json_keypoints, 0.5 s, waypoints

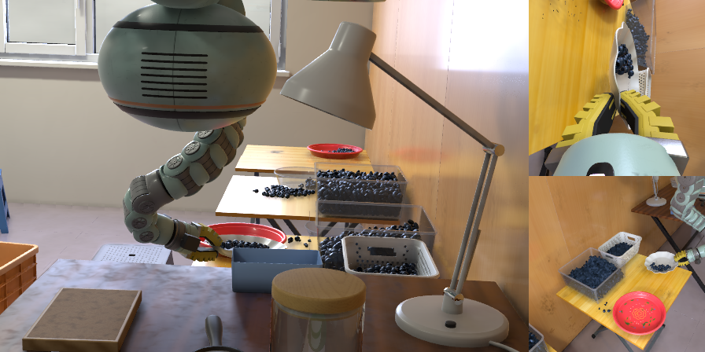R 231 -29 112, 51 -76 -40, 21 -34 92, 2. Camera -1463 -225 646, 98 5 -21, 6 -100 4
{"arm": {"points": [170.4, 62.7, 159.7, 228.8, -25.2, 101.5, 233.6, -32.8, 122.0]}}

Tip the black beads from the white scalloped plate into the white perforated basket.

{"arm": {"points": [240.2, 79.4, 201.4, 262.9, -24.4, 144.8, 264.5, -32.2, 163.4]}}
